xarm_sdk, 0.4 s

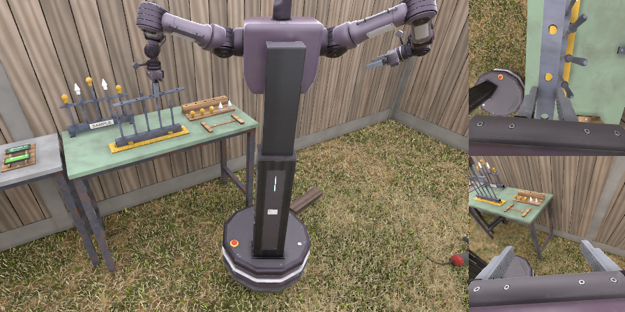R 264 -484 1185, 45 74 -50, 86 -52 0, 110. L 197 582 1057, -5 8 -100, 86 50 0, 30. Base. Camera -1188 164 1615, 83 1 -56, 1 -100 0
right.set_servo_cartesian([264.1, -483.8, 1184.7, -179.9, -60.3, 58.7])
right.set_gripper_position(850)
left.set_servo_cartesian([197.3, 582.0, 1057.2, -179.8, -5.3, 120.1])
left.set_gripper_position(229)
base.move(0.0, 0.0, 0.0)

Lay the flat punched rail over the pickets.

right.set_servo_cartesian([265.2, -484.3, 1184.4, -179.8, -60.3, 58.6])
left.set_servo_cartesian([226.5, 629.5, 1084.4, -180.0, -7.8, 120.1])
left.set_gripper_position(0)
base.move(0.1, 0.0, 0.0)
